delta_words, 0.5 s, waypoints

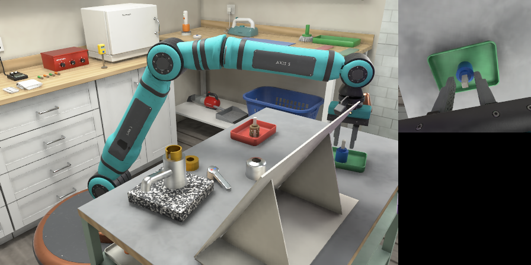R 426 485 935, 0 100 0, -89 0 46, 34. Camera 551, -1 43 90, 100 3 0

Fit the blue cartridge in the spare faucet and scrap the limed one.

R down 6 tipaway 0
